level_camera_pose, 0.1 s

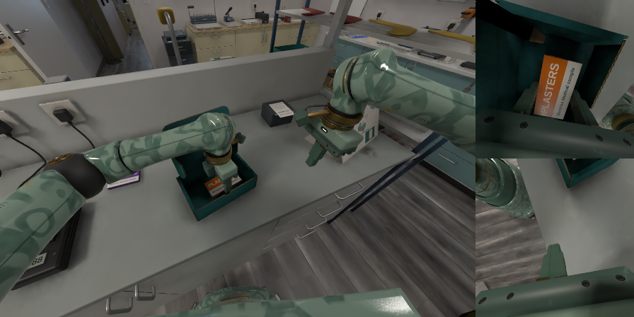R 198 322 274, -9 100 -4, -35 0 94, 0. L -50 436 283, 0 100 0, 56 0 -83, 57. Base. Head -5 49. Camera 483, 0 75 66, 100 0 0
R549580318491600496465500594000 L488609321500600500556500417057 B500500500 E500500

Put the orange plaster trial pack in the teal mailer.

L488615321500600501556501417053 E501500
